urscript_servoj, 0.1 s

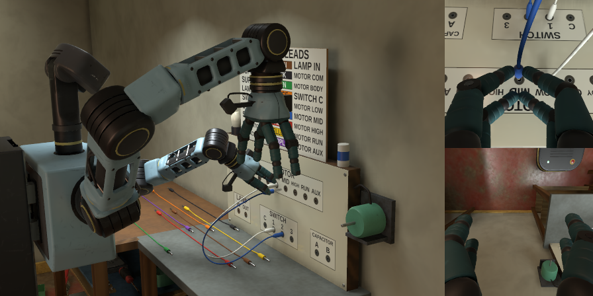R joints 18 136 4 93 -42 109 95, 320 -420 443, 0 0 -100, 0 100 0, 112, tips 19 -66 131, 19 66 131, -19 66 131, -19 -66 131. L joints 64 21 -54 97 24 -89 -37, 636 81 236, 76 0 -65, -1 100 0, 8, tips 18 11 131, 19 -13 131, -19 -8 129, -19 7 129. Torso joints 683. Base. Camera -236 -1310 691, 45 87 -20, 88 -47 -3
servoj([0.3151, 2.3717, 0.0686, 1.6237, -0.7386, 1.8944, 1.6618]) # right
rq_move(0) # right
set_thumb([0.019, -0.066, 0.131]) # right
set_index([0.019, 0.066, 0.131]) # right
set_middle([-0.019, 0.066, 0.131]) # right
set_ring([-0.019, -0.066, 0.131]) # right
servoj([1.1243, 0.3715, -0.9425, 1.6952, 0.4215, -1.5519, -0.6506]) # left
rq_move(237) # left
set_thumb([0.018, 0.011, 0.131]) # left
set_index([0.019, -0.013, 0.131]) # left
set_middle([-0.019, -0.008, 0.129]) # left
set_ring([-0.019, 0.007, 0.129]) # left
set_torso([0.683])
set_base([0.000, 0.000, 0.0000])

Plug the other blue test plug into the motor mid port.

servoj([1.1231, 0.3765, -0.9401, 1.6997, 0.4239, -1.5526, -0.6519]) # left
rq_move(255) # left
set_thumb([0.018, 0.007, 0.129]) # left
set_index([0.018, -0.006, 0.129]) # left
set_middle([-0.019, -0.007, 0.128]) # left
set_ring([-0.019, 0.007, 0.128]) # left
